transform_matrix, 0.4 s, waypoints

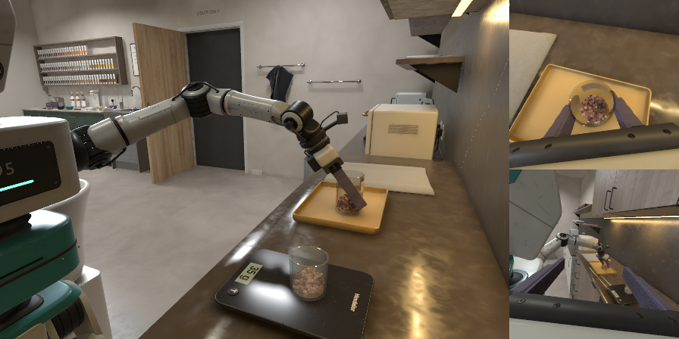R 262 -92 336, 35 93 -7, 93 -35 -1, 128. L 660 522 41, 54 25 -81, 42 -91 0, 64. Camera 766 -261 339, -43 86 -28, 90 44 -2
right matrix: 0.035 0.935 0.353 0.262 0.061 -0.355 0.933 -0.092 0.998 -0.011 -0.069 0.336; gripper: 0.128
left matrix: 0.734 0.418 0.536 0.660 0.339 -0.908 0.245 0.522 0.589 0.002 -0.808 0.041; gripper: 0.064

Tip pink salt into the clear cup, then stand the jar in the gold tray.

right matrix: 0.035 0.935 0.353 0.263 0.061 -0.355 0.933 -0.092 0.998 -0.011 -0.070 0.336
left matrix: 0.734 0.419 0.535 0.660 0.340 -0.908 0.245 0.522 0.588 0.002 -0.809 0.040; gripper: 0.128
